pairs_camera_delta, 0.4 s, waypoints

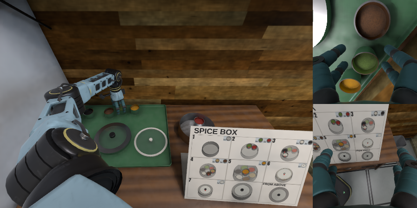R 417 217 265, 12 1 99, 99 6 -12, 112, tips 19 -66 131, 19 66 131, -19 66 131, -19 -66 131. L -231 21 842, -5 76 65, -50 -58 64, 68, tips 19 42 131, 19 -42 131, -19 -42 131, -19 42 131. Base. Head 45 42. Camera 636, 0 -74 -67

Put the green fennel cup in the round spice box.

R: position x=+0 y=+0 z=+0 rotation rx=+0.1 ry=+0.0 rz=+0.0 ring ring_x=+0 ring_y=+0 ring_z=+0 | L: position x=+0 y=+3 z=+3 rotation rx=-0.1 ry=+0.0 rz=+0.0 grip=+1 thumb thumb_x=+0 thumb_y=+0 thumb_z=+0 index index_x=+0 index_y=+0 index_z=+0 middle middle_x=+0 middle_y=+0 middle_z=+0 ring ring_x=+0 ring_y=+0 ring_z=+0 | base forward=+0 left=+0 turn_left=+0.0
